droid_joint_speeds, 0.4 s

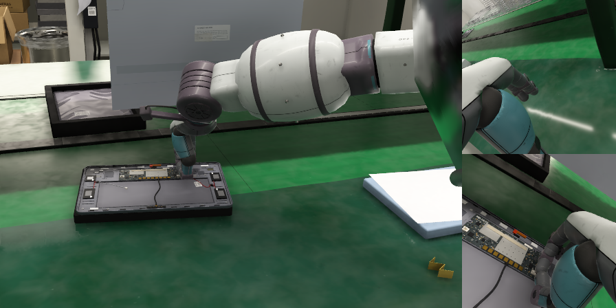R joints -26 106 45 86 61 -61 78, 752 -734 27, -1 0 -100, 56 -83 -1, 0, tips 24 49 133, 29 66 134, 9 55 83. L joints 128 17 -74 97 57 -98 73, 782 -120 249, 0 0 -100, -100 0 0, 119, tips 22 14 152, 30 -130 154, 6 -130 154. Torso joints 277. Camera 272 118 534, 37 -83 -42, -91 -42 5

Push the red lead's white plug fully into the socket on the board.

[0.02, -0.01, 0.00, 0.01, 0.00, -0.01, -0.02, 1.00, 0.000, 0.003, 0.000, 0.001, -0.003, 0.000, 0.000, 0.000, 0.000, 0.00, 0.00, 0.00, 0.00, 0.00, 0.00, 0.00, 0.00, 0.000, 0.000, 0.000, 0.000, 0.000, 0.000, 0.000, 0.000, 0.000, 0.000]
